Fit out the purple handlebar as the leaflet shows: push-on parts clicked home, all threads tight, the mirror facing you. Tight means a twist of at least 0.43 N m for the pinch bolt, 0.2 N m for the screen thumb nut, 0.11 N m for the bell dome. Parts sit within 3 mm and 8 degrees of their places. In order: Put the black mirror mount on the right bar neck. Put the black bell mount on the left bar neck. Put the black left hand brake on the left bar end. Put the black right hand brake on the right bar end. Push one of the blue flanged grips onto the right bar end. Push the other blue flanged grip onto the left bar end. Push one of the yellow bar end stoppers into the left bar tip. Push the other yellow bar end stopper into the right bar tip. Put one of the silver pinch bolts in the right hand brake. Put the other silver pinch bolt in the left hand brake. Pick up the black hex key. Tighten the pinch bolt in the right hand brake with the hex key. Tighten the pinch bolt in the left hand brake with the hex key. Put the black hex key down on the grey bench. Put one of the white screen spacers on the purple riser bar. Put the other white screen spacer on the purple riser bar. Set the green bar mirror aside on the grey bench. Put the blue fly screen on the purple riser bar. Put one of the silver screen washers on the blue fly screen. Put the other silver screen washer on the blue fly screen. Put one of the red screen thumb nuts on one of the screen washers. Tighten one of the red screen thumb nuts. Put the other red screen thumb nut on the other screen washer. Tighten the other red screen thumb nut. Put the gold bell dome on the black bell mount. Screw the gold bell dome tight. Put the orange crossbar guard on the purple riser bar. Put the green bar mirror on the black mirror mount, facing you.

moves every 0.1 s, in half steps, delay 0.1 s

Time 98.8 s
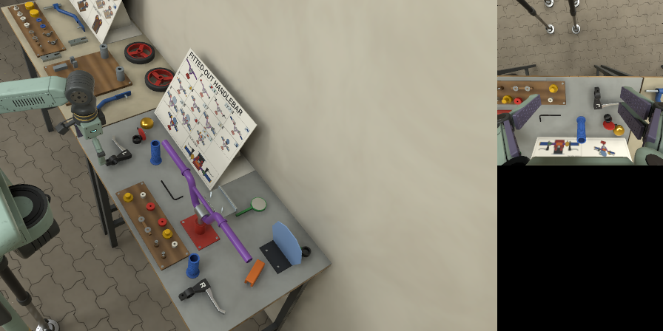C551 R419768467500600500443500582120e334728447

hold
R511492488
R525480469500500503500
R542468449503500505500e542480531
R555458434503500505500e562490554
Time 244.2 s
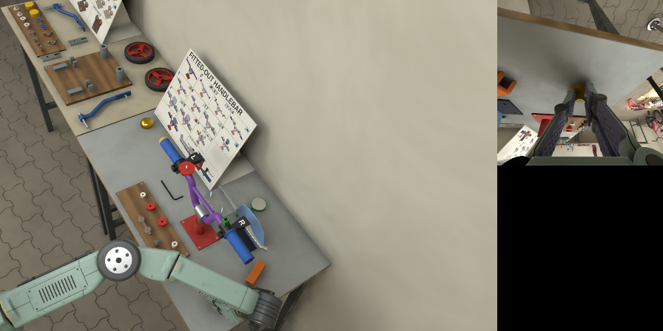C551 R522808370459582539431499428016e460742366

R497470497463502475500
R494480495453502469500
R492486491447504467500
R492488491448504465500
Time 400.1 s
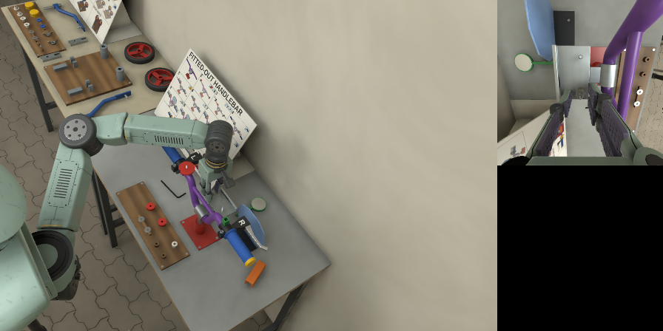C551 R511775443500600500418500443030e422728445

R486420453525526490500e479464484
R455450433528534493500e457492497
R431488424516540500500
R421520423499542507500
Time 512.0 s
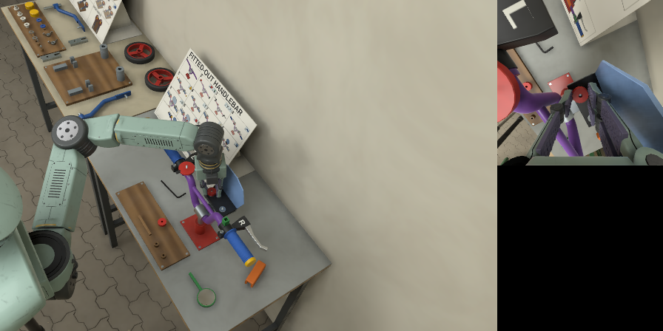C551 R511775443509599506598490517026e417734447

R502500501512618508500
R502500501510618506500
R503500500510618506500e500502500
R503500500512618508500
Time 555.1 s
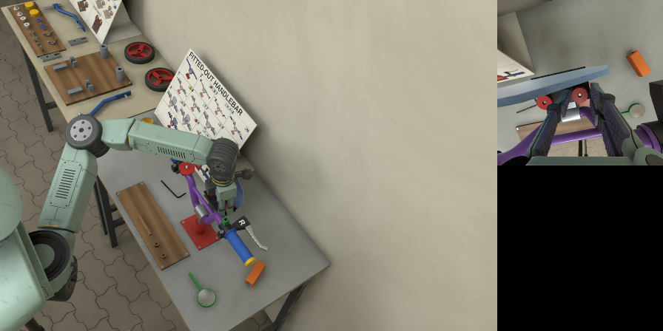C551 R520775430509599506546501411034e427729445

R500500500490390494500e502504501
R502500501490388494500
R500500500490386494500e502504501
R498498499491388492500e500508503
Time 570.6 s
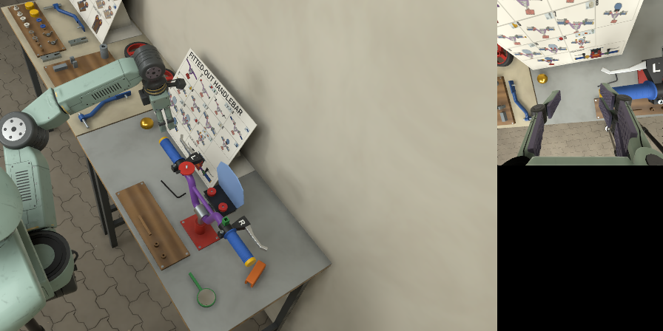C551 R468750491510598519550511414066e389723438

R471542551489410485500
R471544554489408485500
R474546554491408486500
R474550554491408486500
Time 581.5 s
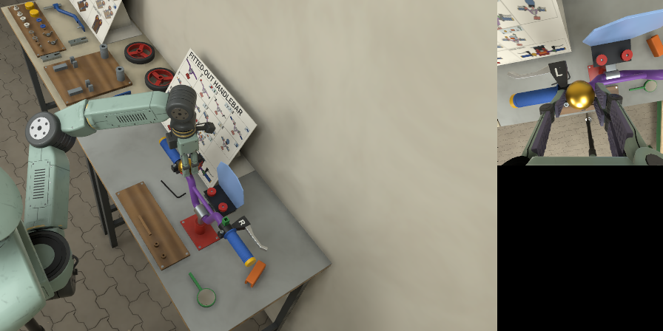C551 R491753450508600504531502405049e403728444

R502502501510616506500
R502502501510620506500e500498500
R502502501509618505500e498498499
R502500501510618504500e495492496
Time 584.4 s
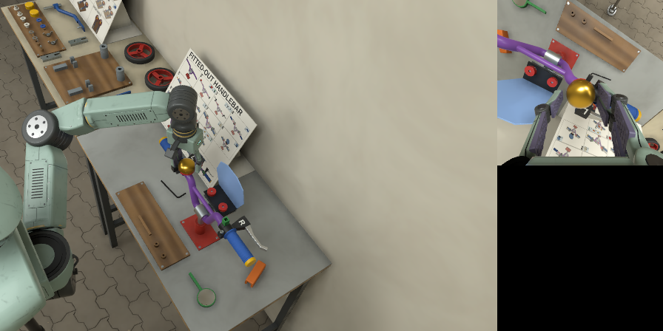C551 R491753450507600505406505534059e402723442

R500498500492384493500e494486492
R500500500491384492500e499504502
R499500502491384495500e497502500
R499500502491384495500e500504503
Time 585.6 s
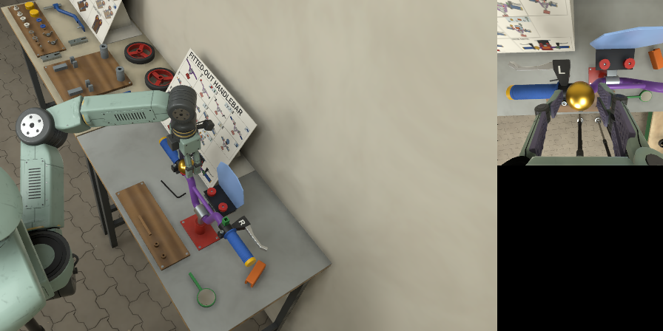C551 R491753450507600505554500416059e401719439

R500500500491384495500e501498498
R500500500491384495500e500496497
R500500500492392493500e502506504
R500500500495432496500
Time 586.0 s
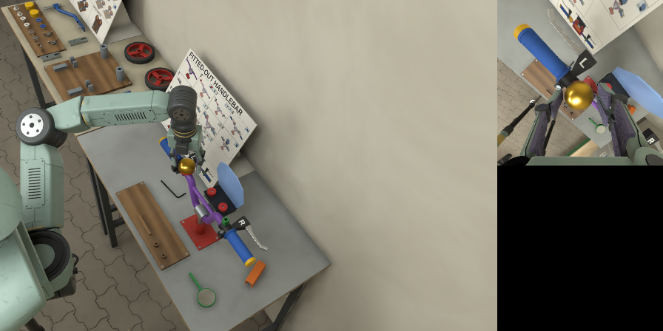C551 R491753450507600505600493498059e401719439

R500500500498476499500
hold
R500500500500500500500
hold
R500500500500500500487
hold
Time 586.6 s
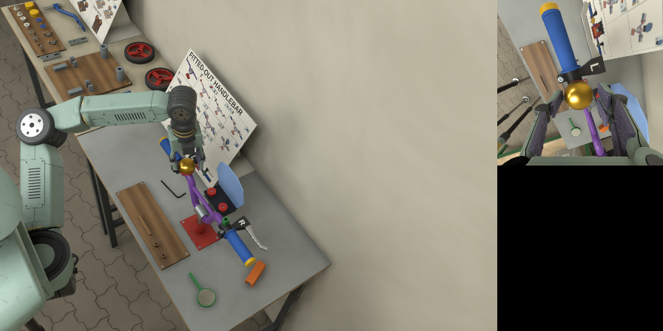C551 R491753450507600505595492528059e401719439

hold
hold
hold
hold
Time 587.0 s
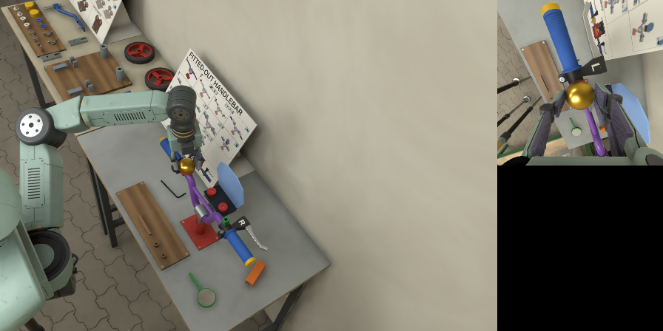C551 R491753450507600505596492528049e401719439

R503500500500508500500
R504500501503548503500
R504500501507592504500e511538521
R503500500509614505500
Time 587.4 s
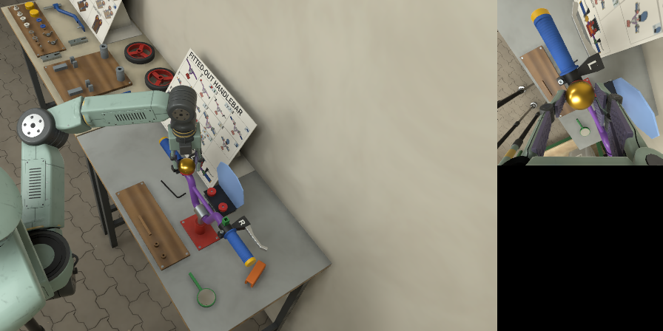C551 R491753450506600505600493506049e401720440

R503500500509618505500
R503500500509618505500e505514507
R503500500509620505500
R502500501509616505500e502500501
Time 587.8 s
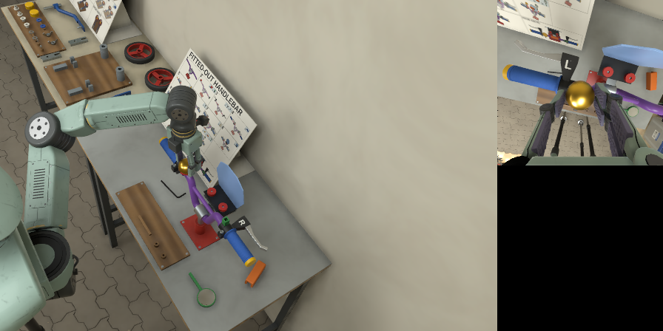C551 R491753450507600505569499427049e403727444

R502502501508616507500e500498500
R502500501510620506500e498492496
R502502501510616506500e500502500
R502500501510618506500e497496497
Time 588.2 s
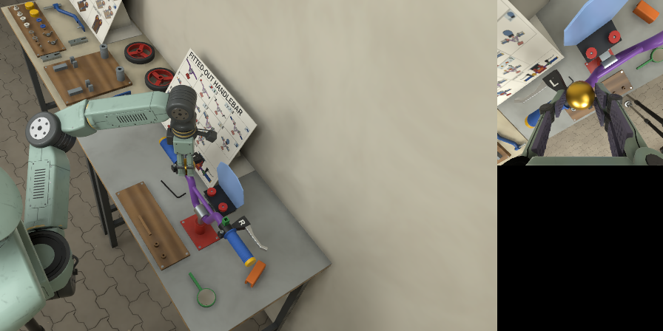C551 R491753450507600504490505401049e403728444

R500502503509616505500e500500500
R500500503510616504500e494496498
R500500503510618504500e499502502
R500502503510616504500e502504501
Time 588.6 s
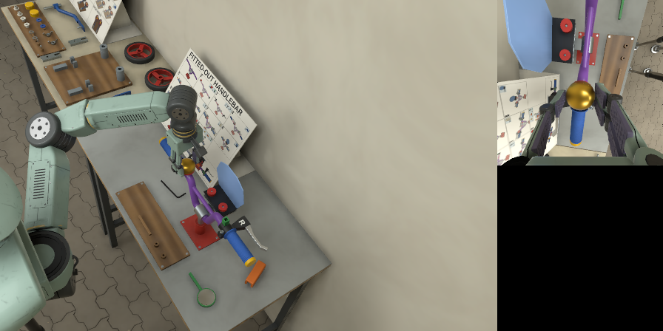C551 R491753449507600504418508444049e403727444

R502500504509616505500e500502500
R502500504509618505500e500500500
R502500504509616505500e498496499
R503500503510618504500e498496499
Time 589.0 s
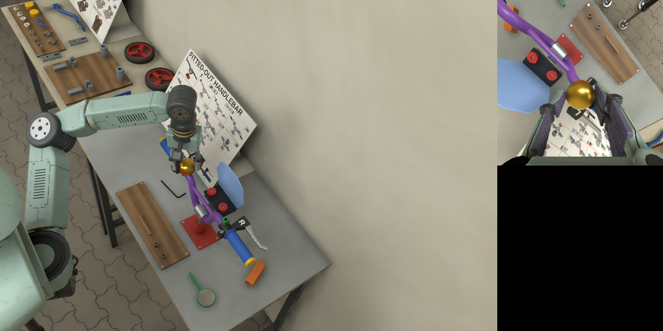C551 R491753449507600504404506526049e404728444

R503500503512618505500e501496498
R503500503510616506500
R503500503509606505500
R502502501506570502500
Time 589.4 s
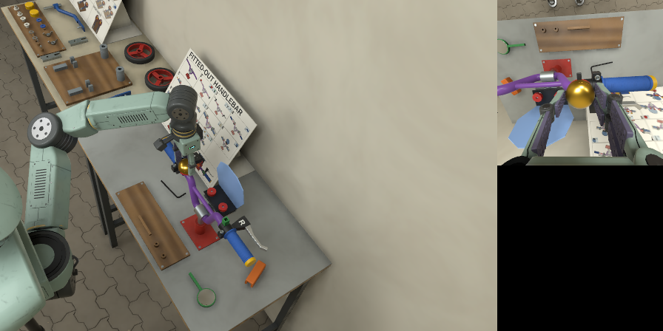C551 R491753450506600504456499590049e404729444

hold
hold
hold
R502500501502500501510
R502500501502500501509
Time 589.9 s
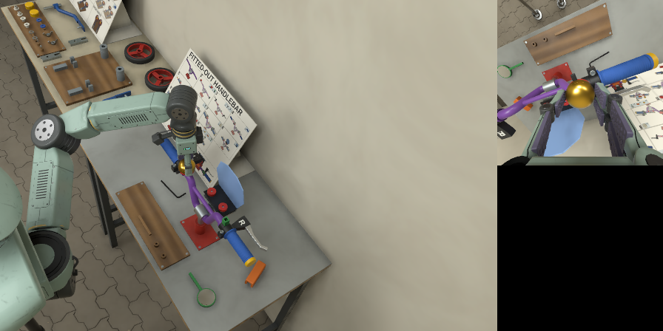C551 R491753450507600504476498597049e405732446

hold
hold
R500500500498474499500
R500500500495428496500e485476490
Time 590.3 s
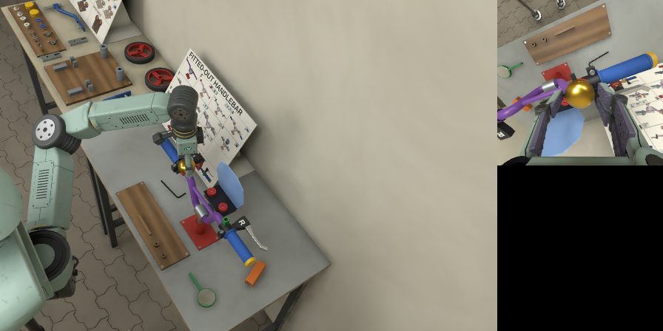C551 R491753450506600505477497597059e406731446

R500500500492396493500
R500500500492384493500
R500500500492382493500
R500500500490382494500e484458475
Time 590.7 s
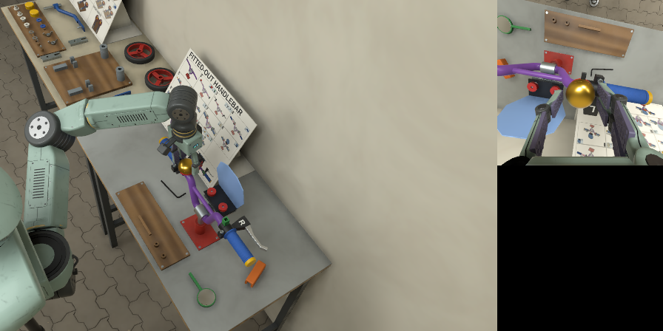C551 R491753450507600505422502562058e403725443

R500500500490384494500
R499498502492384493500e494486492
R500498500492384493500e500504503
R500502500492382493500e499502502
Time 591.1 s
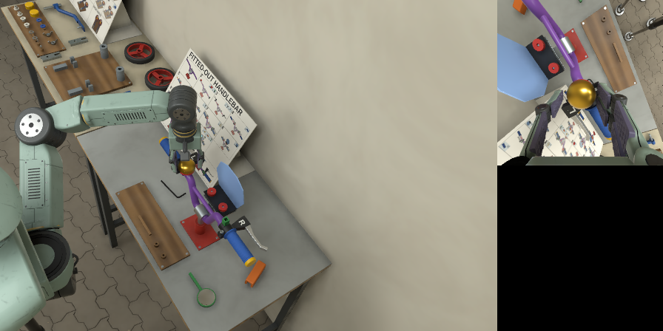C551 R491753450507600505402508481058e401719439

R500502500491384495500e500504503
R500500500491382495500e500500500
R499500502491386495500e502504501
R499500502492384493500e497496497
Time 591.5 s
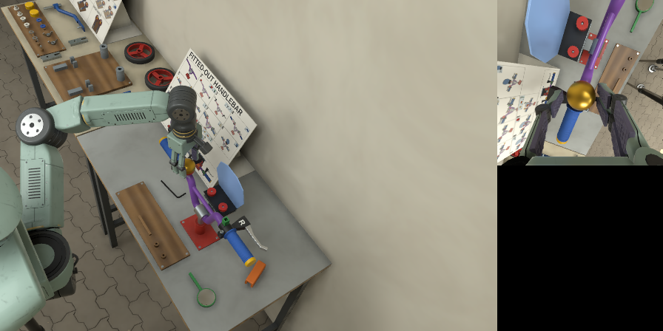C551 R491753450507600505452508413058e401719439

R500500500492384493500e498498499
R500500500491384495500e500500500
R500500500491384495500e502502501
R500500500492384493500e502502501
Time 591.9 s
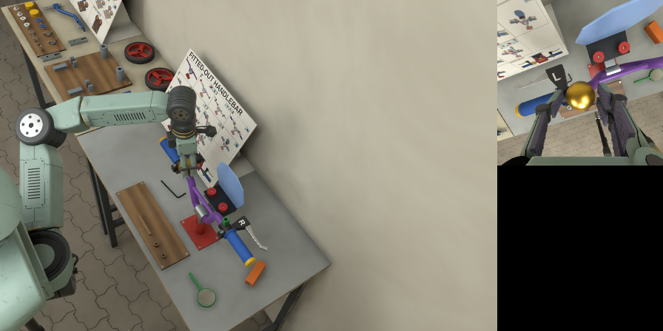C551 R491753450507600505536502407058e400719439

R500500500492382493500e500500500
R500500500491382495500e503504503
R500500500491382495500e500494497
R500500500491384495500e500500500
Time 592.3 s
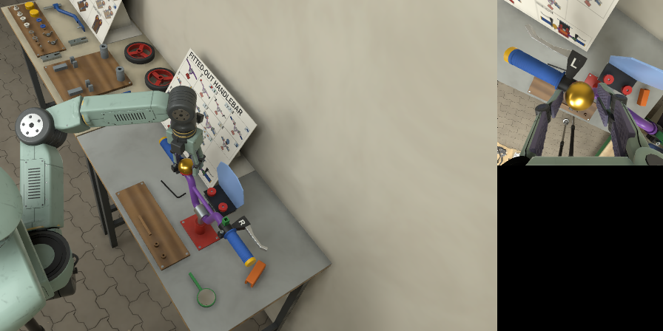C551 R491753450507600505594495467058e401719440

R498498499494408495500
R500500500497456497500e500500500
R500500500
hold
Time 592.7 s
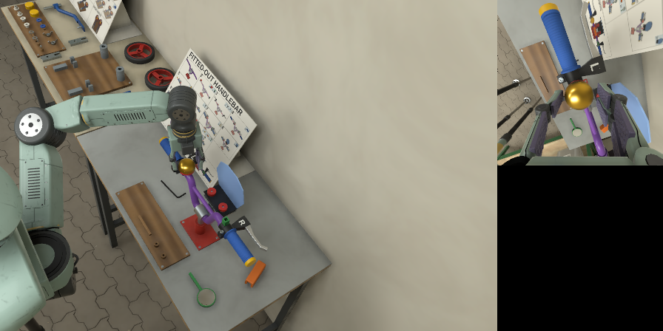C551 R491753450507600505596492528058e400718439

hold
R500500500500500500488
hold
hold
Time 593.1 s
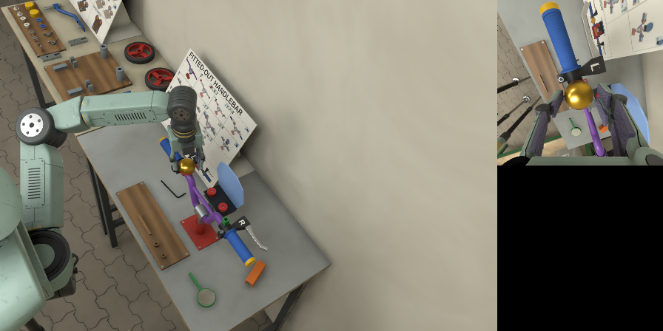C551 R491753450507600505595492529056e401719439

hold
hold
hold
R503500500503526500500
R503500500506572502500
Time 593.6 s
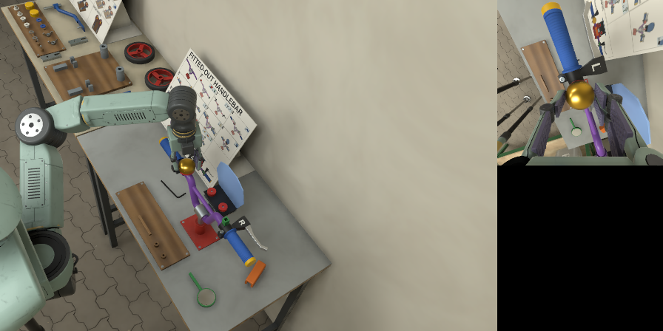C551 R491753450506600505595492529049e401719439

R504500501507606504500
R504500501508616507500
R503500500509618505500
R503500500509616505500e505516507
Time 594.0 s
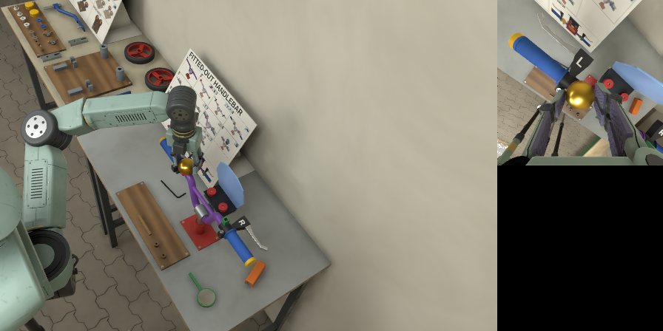C551 R491753450507600505596495474049e403725443

R503500500509620505500
R502500501509620505500e500498500
R502500501509618505500e500498500
R502500501510618506500e498490496
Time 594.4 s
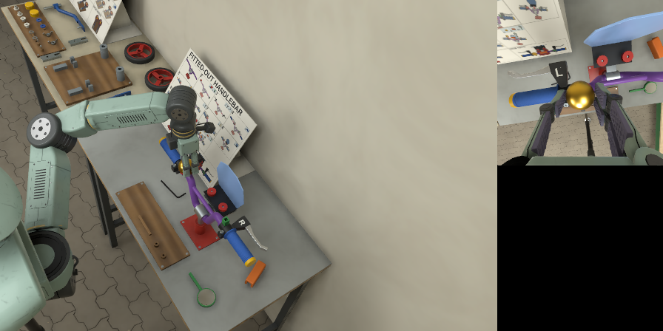C551 R491753450508600505533502405049e403728444

R502502501510618506500
R502502501510616506500e498498499
R500502503509618505500e497502500
R500502503510616504500e494496498
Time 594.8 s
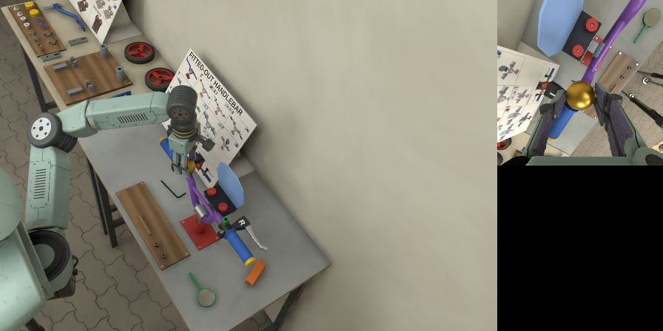C551 R491753449507600504449507414049e404728444

R500502503510618504500e497502500
R502500504510616504500e497496497
R502500504509616505500e500500500
R502500504509616505500e498496499
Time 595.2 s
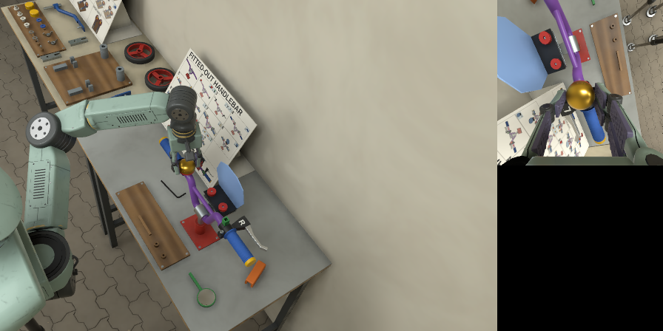C551 R491753449507600504402508484049e403728444

R502500504509618505500e500500500
R503500503510618504500e502502501
R503500503510618504500e500500500
R503500503510616506500
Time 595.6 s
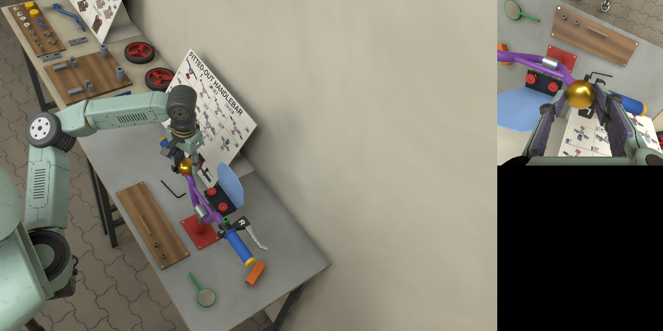C551 R491753450507600504424503565049e403728444

R502502501509590505500
R502502501504546501500
hold
hold
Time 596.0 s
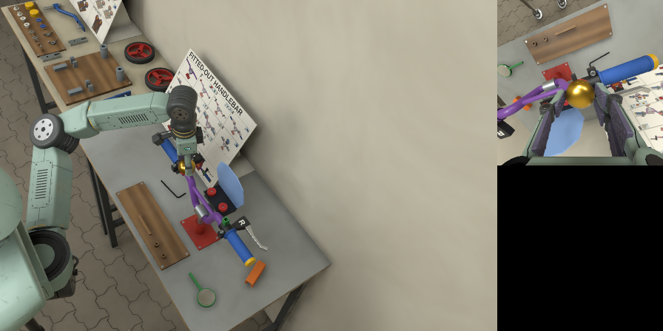C551 R491753450507600504476498597049e405731445

R502502501502498501510
R502502501502498501509
hold
hold
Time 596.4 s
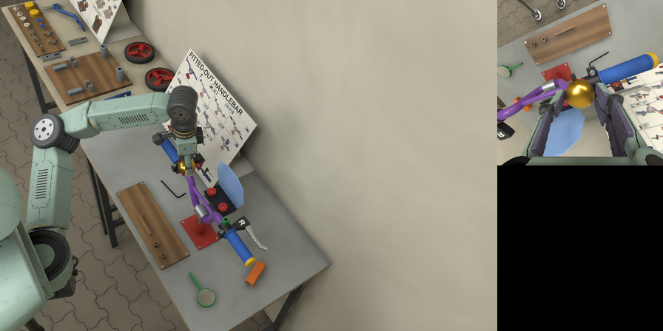C551 R491754450506600505476497597054e405731445

R500498500498492499500
R500498500497452497500
R500500500494408495500e486468485
R500500500492388493500
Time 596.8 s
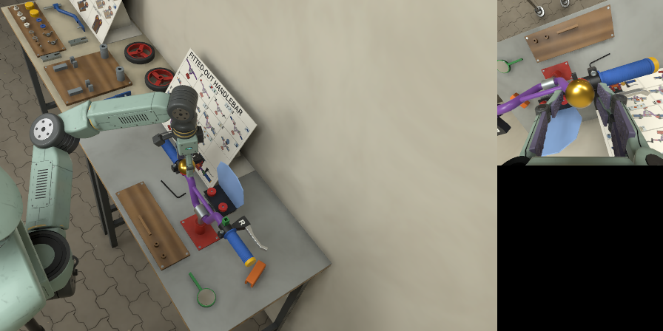C551 R491753450507600505462498593058e405729445

R499500502492384493500
R500500500491384495500
R500500500490382494500
R500500500492384493500e492484491
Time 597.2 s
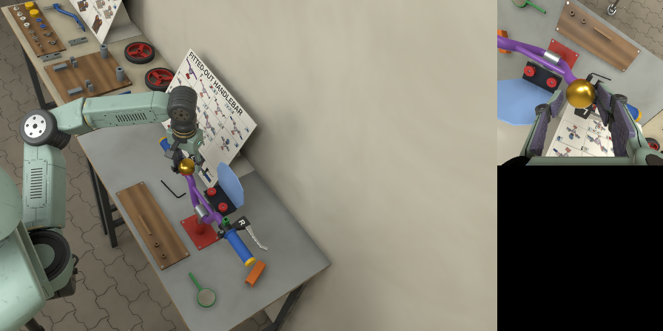C551 R491754450507600505406505533058e402721441

R500500500492384493500e497502500
R500500500492384493500e497502500
R500500500491384495500e498500499
R500500500491382495500e498494496
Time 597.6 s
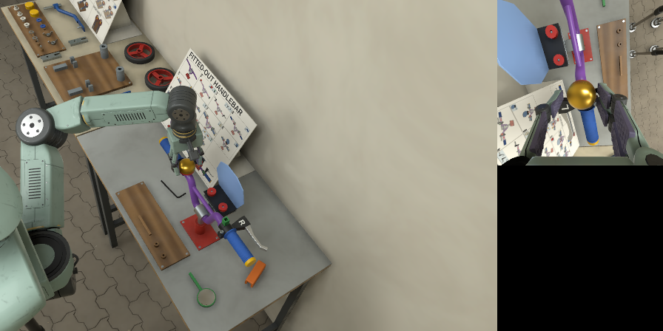C551 R491754450507600505413509451058e401720440

R500500500492382493500e499502502
R499500502492384493500e497500500
R500500500491384495500e500504503
R500500500491384495500e502504501
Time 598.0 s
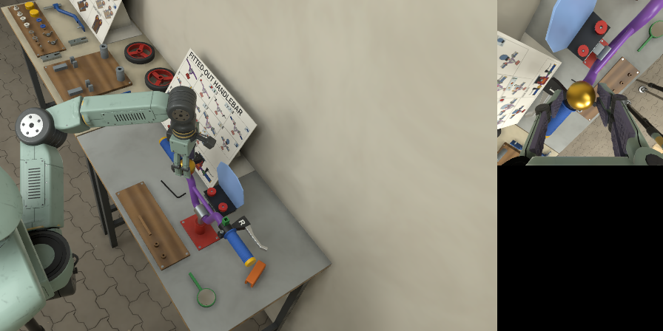C551 R491754450507600505482507402058e400719439

R500500500492382493500e500502500
R500500500492384493500e498498499
R500498500492384493500e498496499
R500500500491382495500e502502501
